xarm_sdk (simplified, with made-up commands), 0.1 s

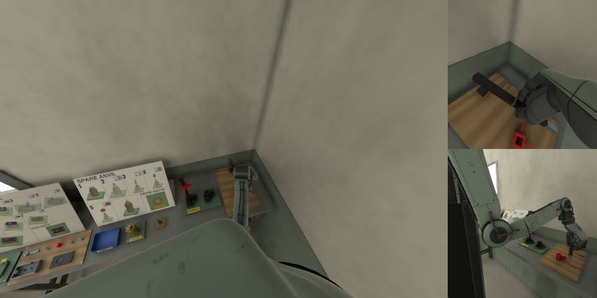R 350 464 96, -22 22 -95, 97 14 -19, 11, tips 20 42 149, 31 72 150, 9 72 150, -14 50 69. Base. Head 67 48. Camera 62 73 901, 27 61 -74, 92 -40 0
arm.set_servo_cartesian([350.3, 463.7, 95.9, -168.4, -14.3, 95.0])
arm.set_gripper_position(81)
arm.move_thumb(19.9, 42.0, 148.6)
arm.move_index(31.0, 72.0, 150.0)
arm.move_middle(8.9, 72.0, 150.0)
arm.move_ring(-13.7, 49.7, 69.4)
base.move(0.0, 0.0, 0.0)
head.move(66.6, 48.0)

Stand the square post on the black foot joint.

arm.set_servo_cartesian([334.5, 465.9, 112.8, -164.2, -21.3, 99.3])
arm.set_gripper_position(0)
arm.move_thumb(20.8, 57.6, 143.8)
arm.move_index(29.8, 64.7, 147.8)
arm.move_middle(8.2, 64.3, 147.0)
arm.move_ring(-13.7, 50.5, 68.0)
base.move(0.1, 0.0, 0.0)
